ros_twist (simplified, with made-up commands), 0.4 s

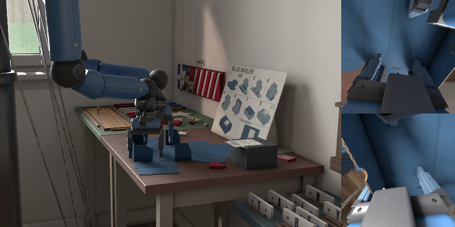R 349 -57 15, -1 0 -100, 99 -17 -1, 94. L 426 45 35, 0 -1 -100, -99 17 0, 82. Base. Camera -48 -1502 427, 31 93 -18, 95 -32 0

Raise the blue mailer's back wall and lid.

right_twist: {linear: {x: 0.000, y: 0.000, z: 0.000}, angular: {x: 0.00, y: 0.00, z: 0.00}}
right_gripper: {position: 0.094}
left_twist: {linear: {x: 0.132, y: 0.064, z: 0.006}, angular: {x: 0.01, y: 0.00, z: 0.00}}
left_gripper: {position: 0.072}
cmd_vel: {linear: {x: 0.000, y: 0.000}, angular: {z: 0.000}}
